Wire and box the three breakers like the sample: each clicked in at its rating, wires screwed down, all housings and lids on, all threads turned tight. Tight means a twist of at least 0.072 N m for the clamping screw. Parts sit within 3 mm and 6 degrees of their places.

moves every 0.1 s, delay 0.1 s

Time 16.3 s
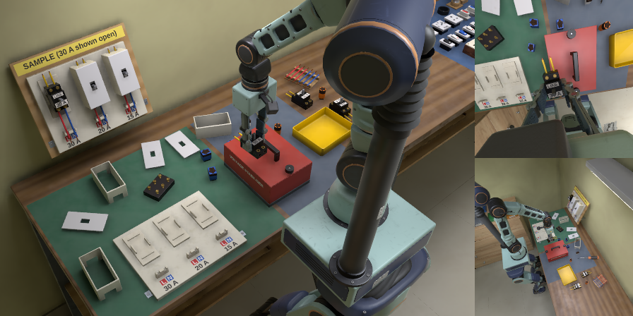C545 R509728492501600501573499568035e561603449

R465501443499503501500
R465502445498502501500
R461505446499502501500
R457511452499503501500
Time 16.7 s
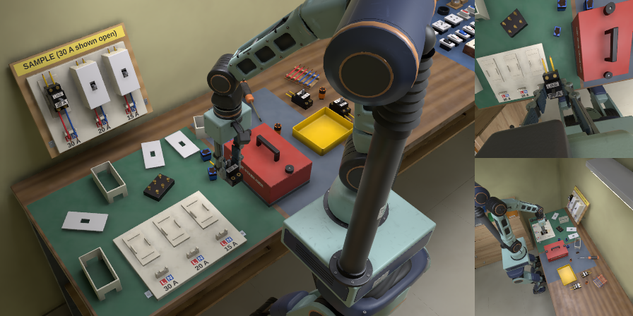C545 R493729467500600501576499565035e556603446

R455516458499503501500
R456519466e456513495
R461518474499502501500
R472514484
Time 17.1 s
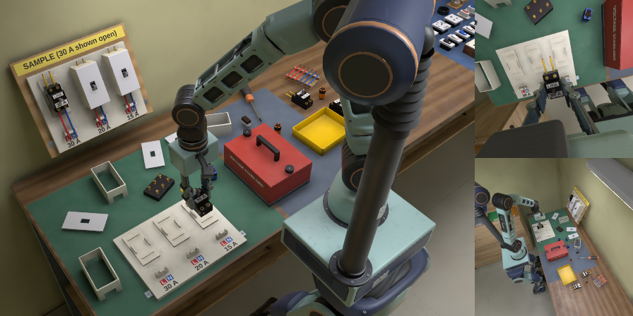C545 R475735450501600501578499563035e538608444

R483509491
R493504497
R498501499
hold
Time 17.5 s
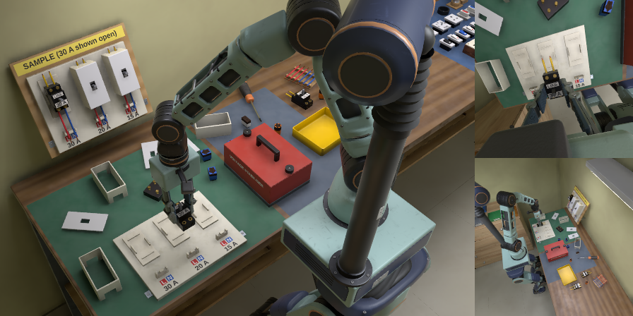C545 R469739446500600500579500562035e534610444

hold
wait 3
R492500500
R482500499
R468503497
